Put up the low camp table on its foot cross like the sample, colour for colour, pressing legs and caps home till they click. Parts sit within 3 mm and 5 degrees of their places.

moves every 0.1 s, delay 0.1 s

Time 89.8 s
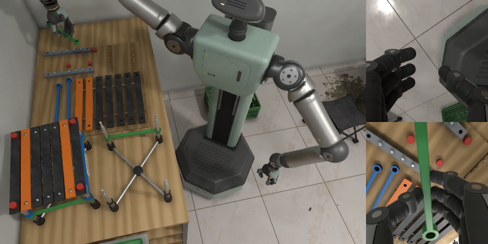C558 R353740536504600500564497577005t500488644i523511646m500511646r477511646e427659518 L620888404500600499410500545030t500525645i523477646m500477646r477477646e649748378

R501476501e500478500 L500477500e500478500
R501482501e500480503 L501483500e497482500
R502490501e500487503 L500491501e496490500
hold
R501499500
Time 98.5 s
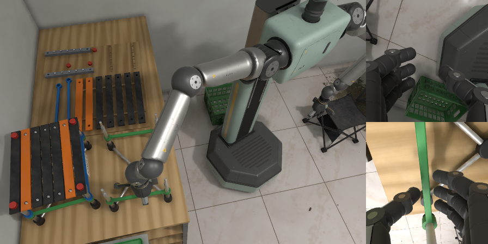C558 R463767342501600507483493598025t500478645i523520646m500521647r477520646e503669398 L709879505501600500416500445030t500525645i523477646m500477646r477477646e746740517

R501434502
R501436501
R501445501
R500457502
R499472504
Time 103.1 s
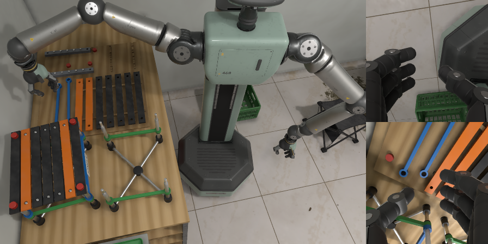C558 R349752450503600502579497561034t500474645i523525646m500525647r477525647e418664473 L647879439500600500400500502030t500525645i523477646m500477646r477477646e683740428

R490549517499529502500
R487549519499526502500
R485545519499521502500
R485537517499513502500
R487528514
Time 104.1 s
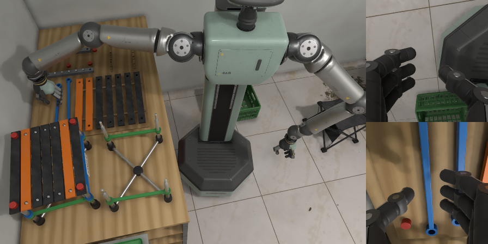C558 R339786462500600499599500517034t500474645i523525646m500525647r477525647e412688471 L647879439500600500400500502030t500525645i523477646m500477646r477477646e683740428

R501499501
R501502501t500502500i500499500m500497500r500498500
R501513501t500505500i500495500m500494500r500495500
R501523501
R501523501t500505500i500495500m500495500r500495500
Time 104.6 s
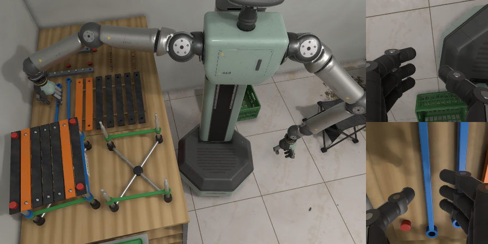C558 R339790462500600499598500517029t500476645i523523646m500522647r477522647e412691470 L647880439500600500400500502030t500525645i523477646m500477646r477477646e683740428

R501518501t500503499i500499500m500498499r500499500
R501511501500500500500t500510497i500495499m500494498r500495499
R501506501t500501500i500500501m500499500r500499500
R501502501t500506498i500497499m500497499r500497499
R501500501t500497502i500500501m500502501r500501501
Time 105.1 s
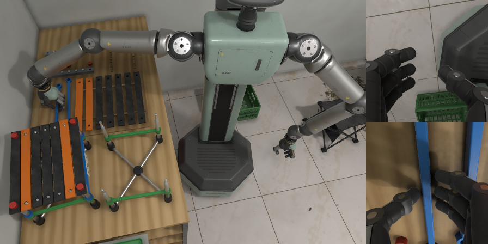C558 R339798462501600499598500517017t500483644i523519647m500517646r477518646e412694469 L647879439500600500400500502030t500525645i523477646m500477646r477477646e683740428

Rt500497501
hold
Rt500500501i500498500m500499500r500499500
Rt500504500i500495500m500495500r500495500
R501500501i500494500
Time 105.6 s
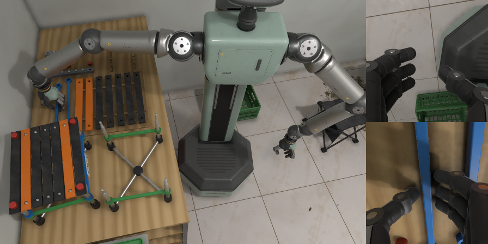C558 R339798462501600499598500517018t500481645i523517647m500517647r477517647e412694469 L647879439500600500400500502030t500525645i523477646m500477646r477477646e683740428

Rt500505500i500494500m500495500r500495500
Rt500505500i500494500m500495500r500495500
Rt500505500i500494500m500495500r500495500
Rt500499500i500499500m500498500r500494500
Rt500508497i500495498m500496498r500496498
Rt500522489i500488495m500489495r500489495
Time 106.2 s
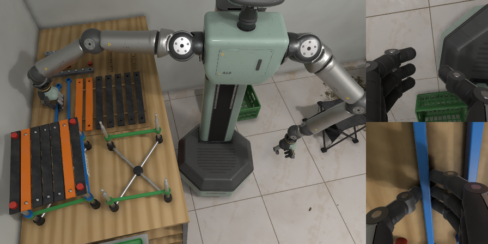C558 R339798462501600499598500517009t500484645i523511647m500511647r477511647e412694469 L647880439500600500400500502030t500525645i523477646m500477646r477477646e683740428

Rt500535478i500482491m500483491r500483491
Rt500536476i500480490m500481491r500481491
Ri500479489r500480490
R501500500i500479490m500481491
hold
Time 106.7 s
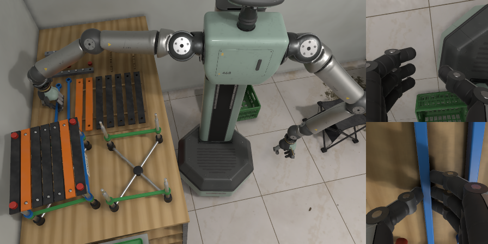C558 R339798462501600499598500517005t500487644i523511647m500511646r477510646e412694469 L647879439500600500400500502030t500525645i523477646m500477646r477477646e683740428

hold
R501488501
R501473501
R501454502500500500500
R503441501
R505435499e504470503
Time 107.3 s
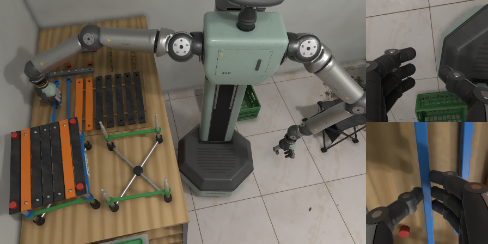C558 R339784462501600499598500517005t500488644i523511647m500511646r477510646e413685472 L647879439500600500400500502030t500525645i523477646m500477646r477477646e683740428

R509435497
R514438495
R519439493500500499500e515452508
R528445488e520449511
R536450484e525450514
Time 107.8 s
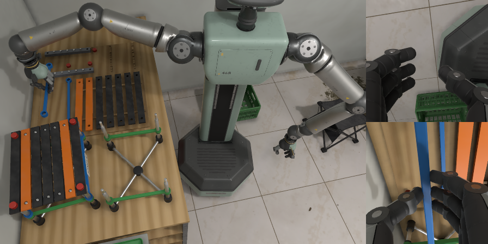C558 R345751459501600500598499517005t500488644i523511647m500511646r477510646e420661477 L647879439500600500400500502030t500525645i523477646m500477646r477477646e683740428

R544459480499500499500e526457518
R550467477
R553477475499500498500
R554484473e521479517
R555490472e519482514
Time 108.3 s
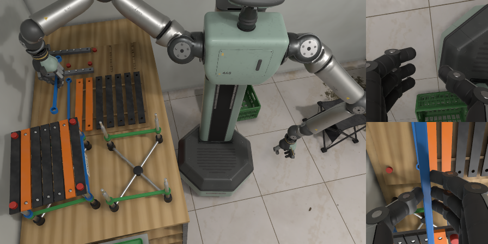C558 R370732447502600499598498518005t500488644i523511647m500511646r477510646e433644488 L647879439500600500400500502030t500525645i523477646m500477646r477477646e684740428

R556494471
R556497470500500498500
R557499470
R556501469
R556502468
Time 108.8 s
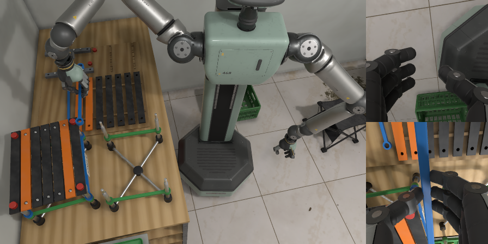C558 R400730431503600500598497518005t500488644i523511647m500511646r477510646e437641493 L647880439500600500400500502030t500525645i523477646m500477646r477477646e683740428

R556503468499500498500
R555503468
R556503467e490503481
R554503467e496494474
R554504467t500533478i500479489m500480490e495494469
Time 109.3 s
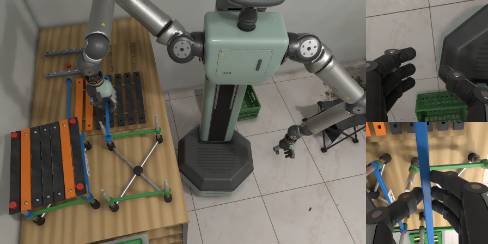C558 R430731413504600500598496518005t500488644i523511647m500511646r477510646e434642485 L647880439500600500400500502030t500525645i523477646m500477646r477477646e684741428

R556504466499500498500e491499463
R554504466e492500458
R554505466e495500451
R553505465e502497448
R552506466e511491448
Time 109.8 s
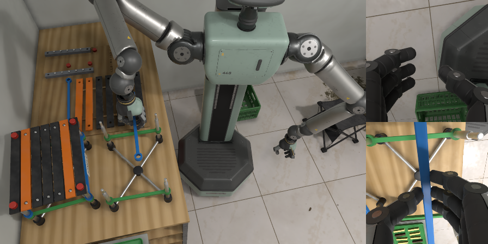C558 R459734395504600501598496518005t500488644i523511647m500511646r477510646e432640460 L647880439500600500400500502030t500525645i523477646m500477646r477477646e684741428

R545506471
R534507477
R521507485
R510507492
R503504497
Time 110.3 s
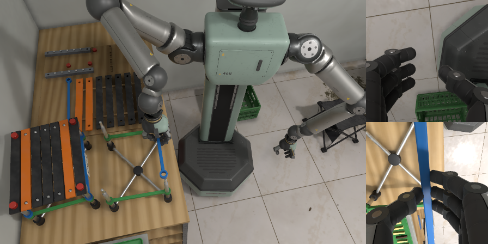C558 R477737383505600501598495517005t500488644i523511647m500511646r477510646e438636443 L647880439500600500400500502030t500525645i523477646m500477646r477477646e684740428

R500501500
hold
hold
hold
hold
R498500501
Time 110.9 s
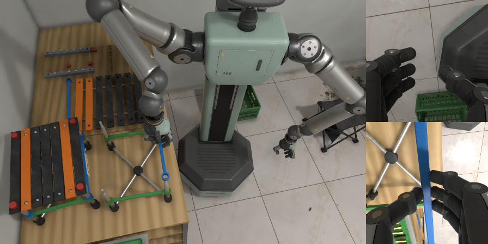C558 R478738382505600500598495517005t500488644i523511647m500511646r477510646e438636443 L647880439500600500400500502030t500525645i523477646m500477646r477477646e684740428

hold
hold
hold
R500504501501501498500
R500510501502501497500
R500516501
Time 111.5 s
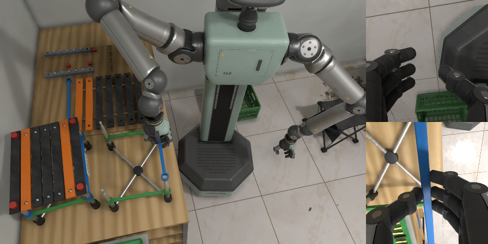C558 R477740382507600501598493516005t500488644i523511647m500511646r477510646e437638442 L647880439500600500400500502030t500525645i523477646m500477646r477477646e684740428

R500519500500500499500
R500519501
R500518502
R500513502
R500509501t500533479r500479489
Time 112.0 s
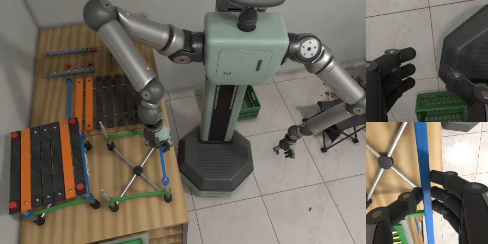C558 R478750382509600502598491516005t500488644i523511647m500511646r477510646e435642437 L647880439500600500400500502030t500525645i523477646m500477646r477477646e684740428

R500506501
R500506501
hold
hold
hold
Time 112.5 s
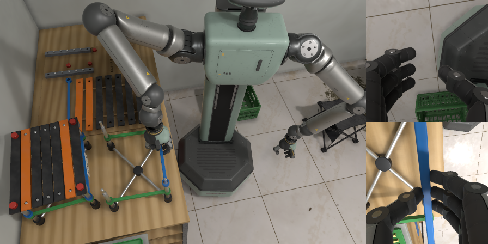C558 R478753382509600502598491516005t500488644i523511647m500511646r477510646e435642435 L647880439500600500400500502030t500525645i523477646m500477646r477477646e684740428

R499506501
R499515501
R500524501
R500529501
R500532501
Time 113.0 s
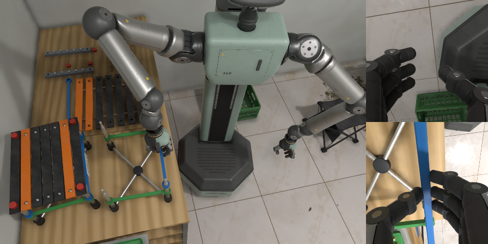C558 R478761382509600502598491516005t500488644i523511647m500511646r477510646e434646430 L647880439500600500400500502030t500525645i523477646m500477646r477477646e684740428

R499531501
R500521501
R500511501
R500503501
hold
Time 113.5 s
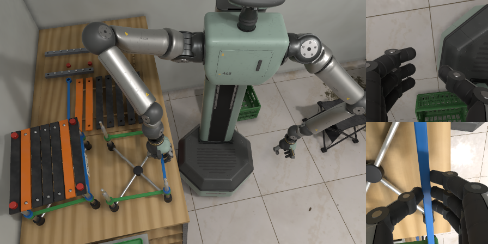C558 R477773382509600502598491516005t500488644i523511647m500511646r477510646e434651424 L647880439500600500400500502030t500525645i523477646m500477646r477477646e684740428

hold
Rt500518492i500489495m500489496r500489495
Rt500499500i500499500m500499500r500499500
Ri500501500m500501500r500501500
R500499501
Rt500500499i500501499m500501499r500501499
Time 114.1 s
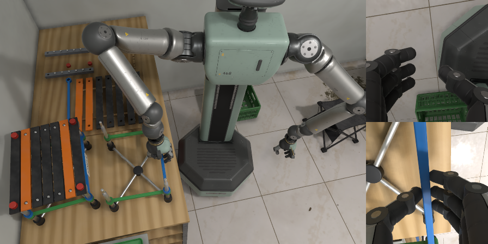C558 R477772382509600502598491516010t500485645i523512647m500512647r477512647e434651424 L647880439500600500400500502030t500525645i523477646m500477646r477477646e684740428

R500497501
R500488501t500496500i500505500m500505500r500505500
R500475501t500490500i500510500m500509500r500510500
R499457501t500487500i500512500m500512500r500512500
R499443501t500491500i500509500m500509500r500509500
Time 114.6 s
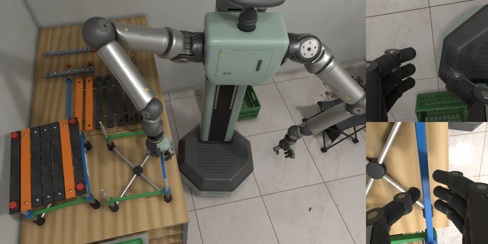C558 R477762382509600501598491516024t500478644i523520647m500520646r477520646e434647430 L647880439500600500400500502030t500525645i523477646m500477646r477477646e684740428

R500436502
R498439504
R484453514
R468468526500499501500
R457482536t500500501
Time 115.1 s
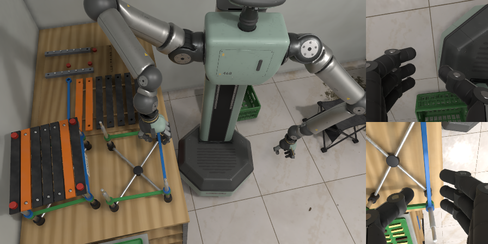C558 R471735388508600501598492517034t500473644i523525647m500525646r477525646e433639453 L647880439500600500400500502030t500525645i523477646m500477646r477477646e684740428

R452489540500500501500
R450494541500500502500e496508553
R451498540501499502500e511494549
R450500540501499502500e515493547
R452503539e513498540
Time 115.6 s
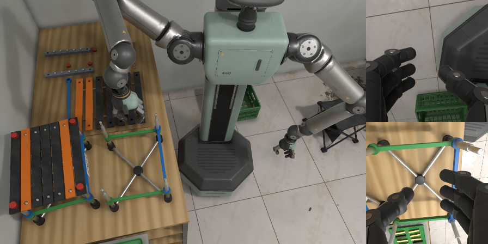C558 R445732408507600500598493519034t500473645i523525647m500525646r477525646e432643482 L647880439500600500400500502030t500525645i523477646m500477646r477477646e684741428

R450507539500500502500e509504535
R448509539e507506530
R449512539e508504525
R451514537501499502500e508502518
R450516537e506502513
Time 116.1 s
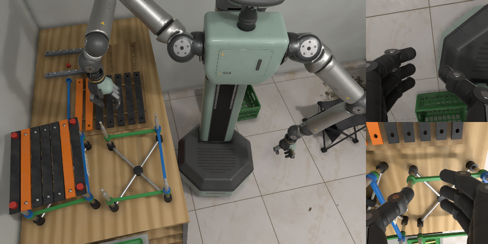C558 R418738428506600500598494519034t500473645i523525647m500525646r477525646e437645497 L647880439500600500400500502030t500525645i523477646m500477646r477477646e684741428

R451518536500500502500e503502509
R451521536500500502500e500504506
R452523535
R453525533500499502500
R453527532
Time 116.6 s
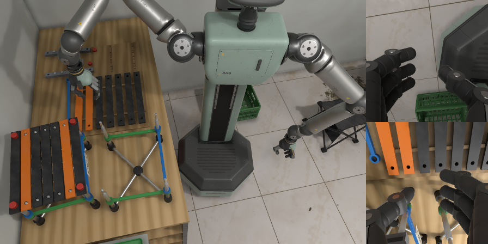C558 R392750446504600499598496520034t500473645i523525647m500525646r477525646e436648500 L647879439500600500400500502030t500525645i523477646m500477646r477477646e684741428

R454530531500500502500
R456531530500500502500
R457533529
R458535528500500502500e481521485
R458538526
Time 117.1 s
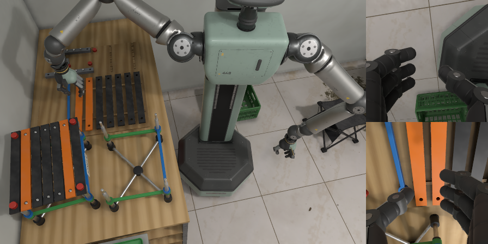C558 R368768462503600499598498520034t500473645i523525647m500525646r477525646e426658494 L647879439500600500400500502030t500525645i523477646m500477646r477477646e684740428

R461538524500499502500
R467534520
R476527515
R486518509
R492512505
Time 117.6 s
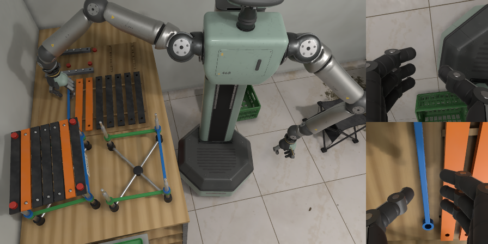C558 R352785472502600499598499521034t500473645i523525647m500525646r477525646e418672486 L647879439500600500400500502030t500525645i523477646m500477646r477477646e684740428

hold
R500501501
hold
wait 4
R502498500
hold
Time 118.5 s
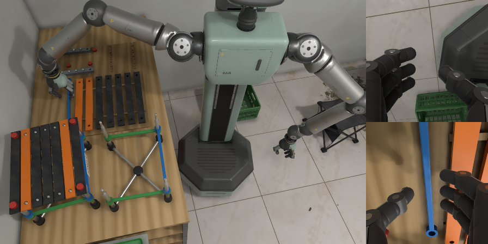C558 R351787472501600499598499521034t500473645i523525647m500525646r477525646e417674486 L647879439500600500400500502030t500525645i523477646m500477646r477477646e684740428

hold
hold
R501511501t500504500i500496500m500497500r500497500
R500522501t500506500i500495500m500496500r500495500
R500523500i500495500m500496500
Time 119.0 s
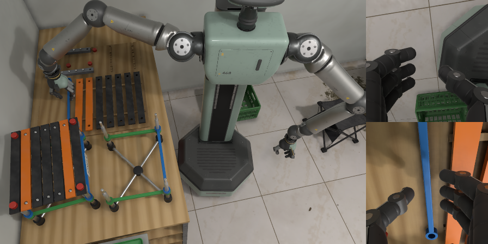C558 R351791472501600499598499521030t500476645i523523647m500523646r477523646e416677485 L647880439500600500400500502030t500525645i523477646m500477646r477477646e684740428

R500518501t500504500i500496500m500496500r500495500
R501511501t500504499i500498500m500499500r500499500
R501506501t500510497i500495499m500495499r500495499
Rt500501500i500499500m500498500r500499500
hold
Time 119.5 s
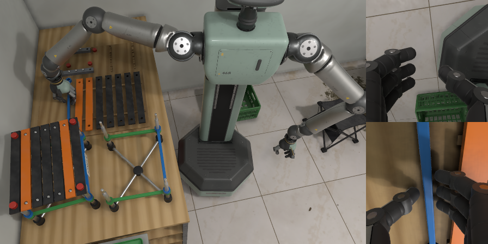C558 R351798472501600499598499521017t500484644i523517646m500518646r477518646e415681483 L647879439500600500400500502030t500525645i523477646m500477646r477477646e684740428

R501499501
hold
Rt500501500i500499500m500499500r500499500
R501499500t500505500i500495500m500496500r500496500
hold
Rt500505500i500495500m500496500r500496500
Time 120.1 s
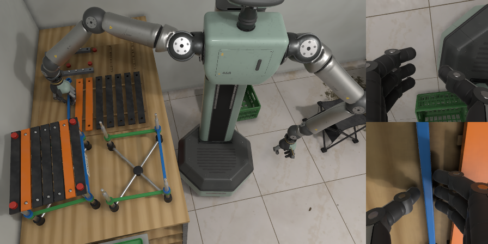C558 R351798472501600499598499521015t500484645i523515647m500516646r477516646e415681483 L647879439500600500400500502030t500525645i523477646m500477646r477477646e684740428

R501499501t500505500i500495500m500496500r500495500
Rt500505500i500495500m500496500
Rt500500499i500500499m500496500r500495500
Rt500501499i500499499m500501500r500499500
Rt500515493i500492497m500494498r500493497
Rt500529484i500484494m500487494r500486494
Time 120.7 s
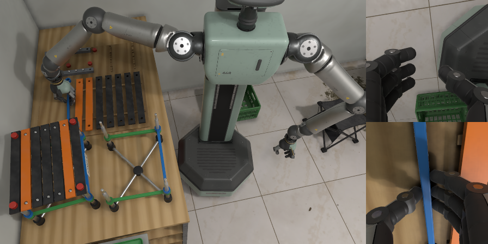C558 R351798472501600499598499521010t500485645i523513646m500513647r477512647e415681483 L647879439500600500400500502030t500525645i523477646m500477646r477477646e684740428

Rt500537475i500479490m500480490r500480490
Rt500535476i500479490
R501500501t500534477m500481491
Rt500533478
hold
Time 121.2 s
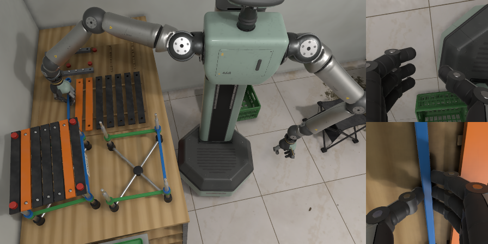C558 R351798472501600499598499521005t500489644i523512646m500512646r477512646e415681483 L647879439500600500400500502030t500525645i523477646m500477646r477477646e684740428

hold
R501487500
R501472500
R502454501
R503440500
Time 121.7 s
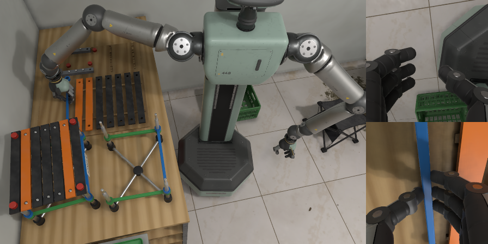C558 R351790472501600499598499521005t500489644i523512646m500512646r477512646e417674485 L647879439500600500400500502030t500525645i523477646m500477646r477477646e684741428

R504433497
R507434494e513466502
R510436488500501499500
R514439482
R520445475500501498500
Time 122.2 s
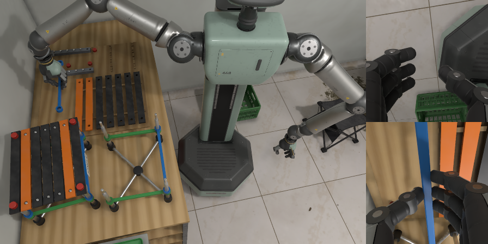C558 R354756468501600499598499520005t500489644i523512646m500512646r477512646e426654487 L647879439500600500400500502030t500525645i523477646m500477646r477477646e684740428

R525451468
R530459461
R534467456500501498500t500533479i500478489r500480490
R536477453
R536484451
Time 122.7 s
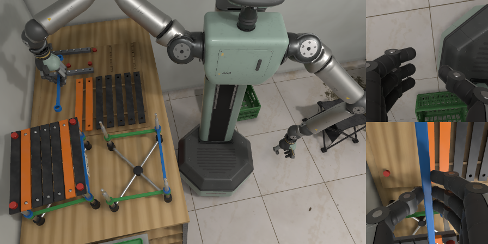C558 R369734448503600500598497519005t500489644i523512646m500512646r477512646e434641483 L647880439500600500400500502030t500525645i523477646m500477646r477477646e684740428

R537490449
R537495449499501498500
R537499449
R537501448
R537503448500501499500
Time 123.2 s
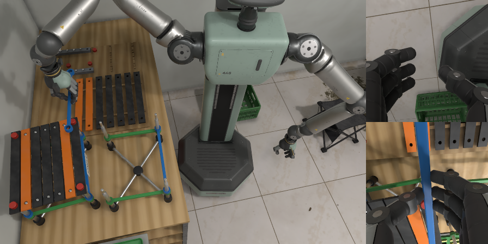C558 R389730420505600500598495518005t500489644i523512646m500512646r477512646e433640476 L647879439500600500400500502030t500525645i523477646m500477646r477477646e684740428

R537505449500501498500
R537507448
R535508449
R535510450
R535511451499500499500
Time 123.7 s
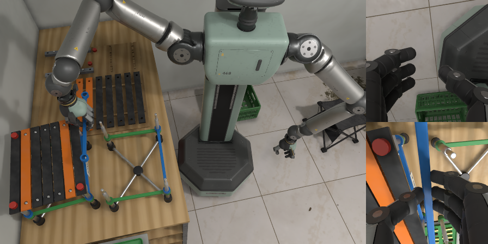C558 R408734391507600501598493517005t500489644i523512646m500512646r477512646e429643458 L647880439500600500400500502030t500525645i523477646m500477646r477477646e684740428

R531510457
R524508467
R515505479
R508503489
R504501496t500532480i500477489r500479490
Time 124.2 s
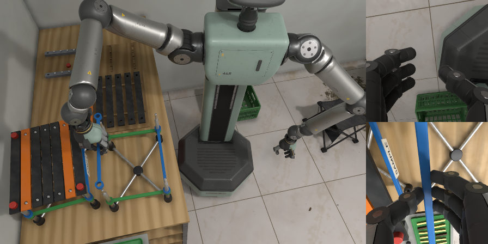C558 R421739373507600500598493516005t500489644i523512646m500512646r477512646e430645445 L647880439500600500400500502030t500525645i523477646m500477646r477477646e684740428

hold
hold
hold
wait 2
R499498502
hold
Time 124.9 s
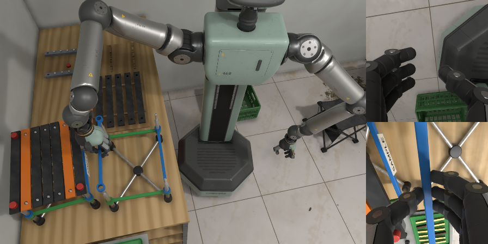C558 R421739372508600500598493516005t500489644i523511646m500512646r477512646e430645444 L647880439500600500400500502030t500525645i523477646m500477646r477477646e684740428

hold
hold
R501505501501501499500
R500511500
R500516500501501499500
R500519501
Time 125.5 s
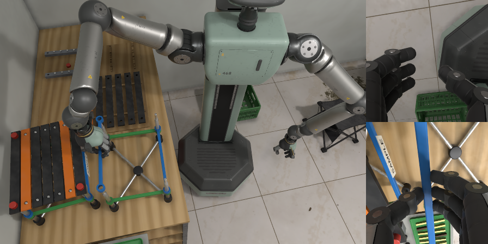C558 R421742372509600501598491515005t500489644i523511646m500512646r477512646e429647442 L647880439500600500400500502030t500525645i523477646m500477646r477477646e684740428

R500519501
R500517502
R501513502
R501508501
R501506501
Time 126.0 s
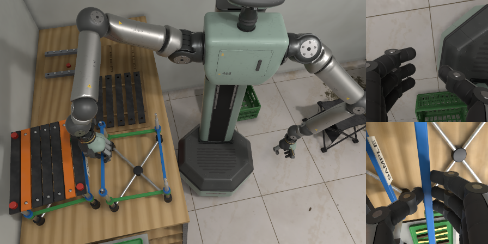C558 R421751372509600501599491515005t500489644i523511646m500512646r477512646e427651441 L647879439500600500400500502030t500525645i523477646m500477646r477477646e684740428

R501505501
R500503501
hold
Rt500531481i500477488r500479489
hold
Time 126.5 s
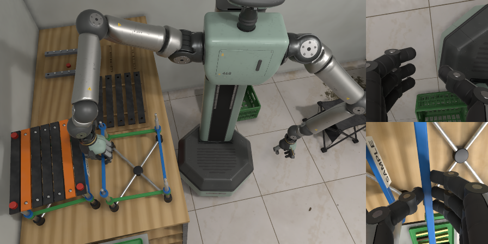C558 R421754372509600501598491515005t500488644i523511646m500512646r477512646e426652441 L647880439500600500400500502030t500525645i523477646m500477646r477477646e684740428

R501500501
R501506501
R501513501
R501522502
R500528501
R500532501
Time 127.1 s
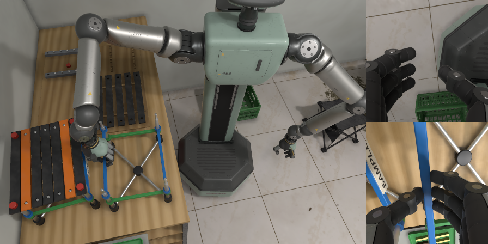C558 R421763372509600502598491515005t500488644i523511646m500512646r477512646e424657438 L647880439500600500400500502030t500525645i523477646m500477646r477477646e684740428

R500530501
R501521501
R501511501499499500500
R501503501
hold
